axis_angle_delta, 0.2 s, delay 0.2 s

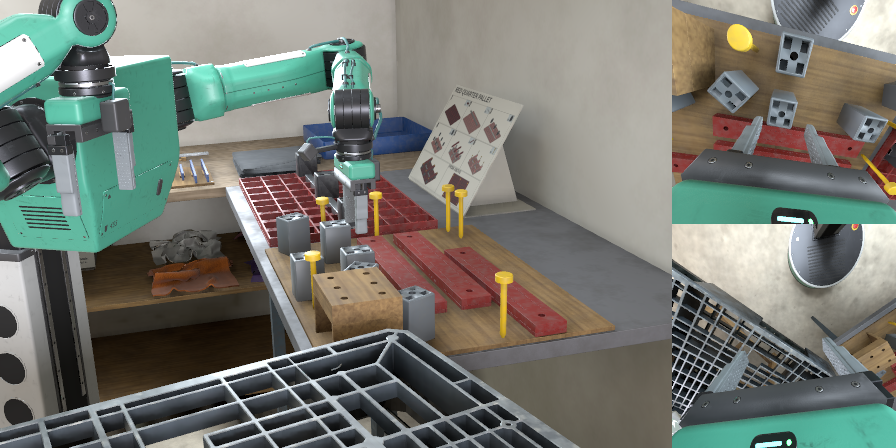R 328 -387 336, 0 0 -100, 0 100 0, 110. L 495 155 142, -1 1 -100, -53 85 1, 62. Base. Camera 888 -1210 576, -29 91 -29, 96 29 -4

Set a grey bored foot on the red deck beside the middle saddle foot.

right position: -0.1 0.1 0.1; rotation: -0.59 -0.81 0.00 0.1
left position: 0.1 -0.3 -1.7; rotation: -0.83 -0.56 -0.10 0.4
